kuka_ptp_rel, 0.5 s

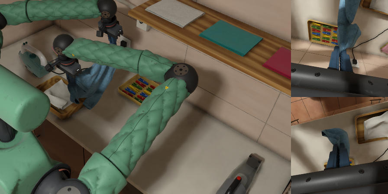R joints 107 3 -92 110 -80 86 -73, 523 256 335, 10 -1 -100, 1 100 0, 4. L joints 105 51 -89 106 91 -92 55, 790 253 413, 23 0 -97, 1 100 0, 4. Torso joints 786. Base. Camera -229 -648 1340, 61 41 -68, 62 -78 8

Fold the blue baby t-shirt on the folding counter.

R: PTP_REL {A1 -0.15, A2 -2.02, A3 2.86, A4 -5.57, A5 5.52, A6 2.12, A7 -3.17}
R: GRIP(0.0)
L: PTP_REL {A1 -0.38, A2 1.86, A3 -0.31, A4 -0.63, A5 -1.57, A6 1.46, A7 -2.65}
L: GRIP(5.8)
SET_torso({t1 -0.9})
